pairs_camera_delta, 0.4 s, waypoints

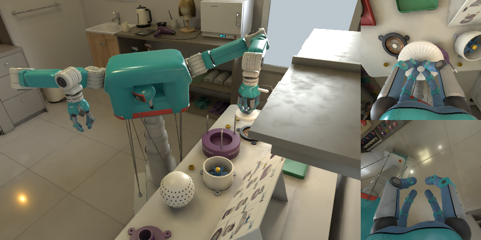R -394 25 1043, 7 83 55, -97 -8 24, 28, tips 0 -21 123, 20 0 123, 0 21 123, -21 0 123. L 283 -41 1068, 6 84 54, 15 53 -84, 9, tips 0 11 123, 11 0 123, 0 -11 123, -12 0 123. Base. Camera 783, -6 -83 -55

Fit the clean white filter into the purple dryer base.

R: position x=+0 y=+0 z=+0 grip=+1 thumb thumb_x=+0 thumb_y=+0 thumb_z=+0 index index_x=-1 index_y=+0 index_z=+0 middle middle_x=+0 middle_y=+0 middle_z=+1 ring ring_x=+0 ring_y=+0 ring_z=+0 | L: position x=+1 y=-1 z=+2 grip=-9 thumb thumb_x=+0 thumb_y=-21 thumb_z=-14 index index_x=-29 index_y=+0 index_z=-22 middle middle_x=+0 middle_y=+29 middle_z=-22 ring ring_x=+29 ring_y=+0 ring_z=-22 | base forward=+11 left=-3 turn_left=+4.4
